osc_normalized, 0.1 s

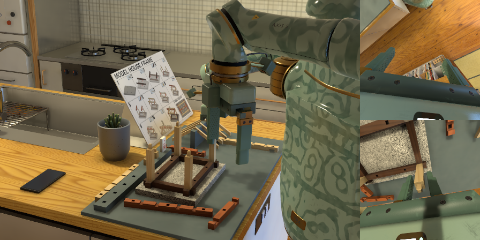R 156 -476 130, 1 0 -100, -69 -72 -1, 31. L 398 116 379, 0 0 -100, 0 100 0, 110. Base. Camera 771 872 732, -33 -88 -34, -94 35 1

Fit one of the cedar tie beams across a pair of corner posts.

[0.002, -0.013, 0.116, 0.000, 0.000, 0.000, 0.43, 0.000, 0.000, 0.000, 0.000, 0.000, 0.000, -1.00, 0.000, 0.000, 0.000]
